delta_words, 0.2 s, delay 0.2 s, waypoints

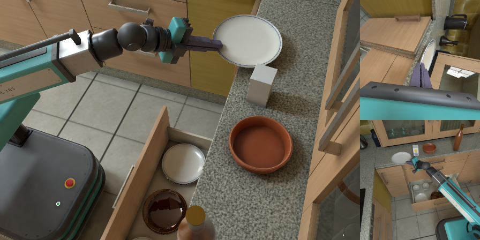R 69 717 713, 86 43 26, 42 -90 12, 2. Camera 1457, -5 84 53, 100 6 0

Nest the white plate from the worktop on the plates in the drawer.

R left 58 up 6 near 26 tipnear 1 ccw 17 tipright 2 close 2
